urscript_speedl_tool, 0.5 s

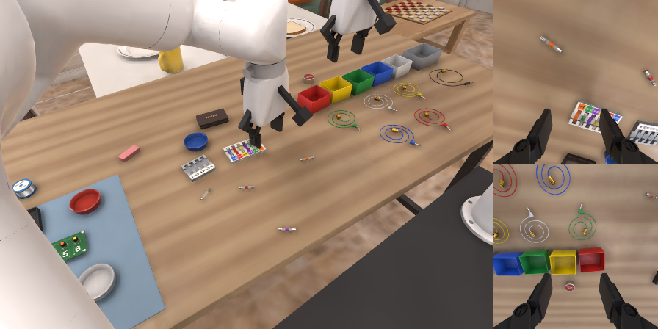R 219 310 678, 0 100 0, -89 0 -46, 66. L 22 417 513, 0 100 0, -68 1 -73, 66. Camera 476, -4 71 70, 100 5 0

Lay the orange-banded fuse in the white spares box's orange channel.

speedl(in_tool([0.000, 0.000, 0.000, 0.00, 0.00, 0.00]), a=5) # right
rq_move(66) # right
speedl(in_tool([0.156, -0.053, 0.028, -0.01, -0.01, -1.47]), a=5) # left
rq_move(65) # left
